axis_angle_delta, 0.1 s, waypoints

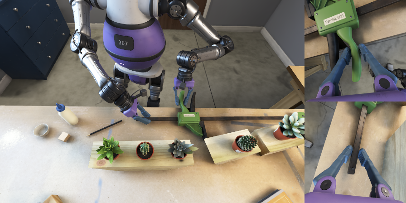R 542 245 925, -3 65 -76, 94 28 20, 17. L 407 385 922, 48 12 -87, 24 -97 0, 19. Camera 830 340 1516, -54 -13 -83, -26 96 2

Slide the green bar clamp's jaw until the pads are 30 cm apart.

right position: -0.7 -0.2 0.0; rotation: 0.35 0.41 -0.85 0.7; gripper: 0.0
left position: -1.1 0.6 0.1; rotation: -0.02 -0.68 -0.74 1.0; gripper: 0.1
